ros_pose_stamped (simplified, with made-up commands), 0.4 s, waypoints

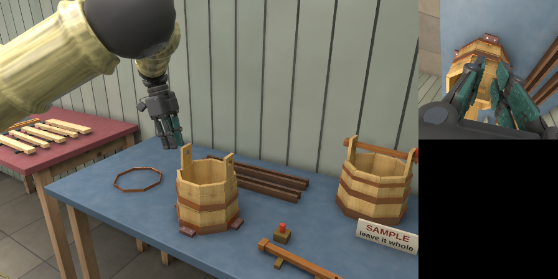R 682 -143 219, 8 -25 -97, 94 35 -1, 19. Camera 274 -903 563, 54 75 -37, 81 -59 -3
pose: {position: {x: 0.6815, y: -0.1427, z: 0.2185}, orientation: {x: 0.567, y: 0.814, z: -0.080, w: 0.104}}
gripper: {position: 0.0192}

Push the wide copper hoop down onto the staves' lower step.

pose: {position: {x: 0.6812, y: -0.1434, z: 0.1530}, orientation: {x: 0.567, y: 0.814, z: -0.078, w: 0.103}}
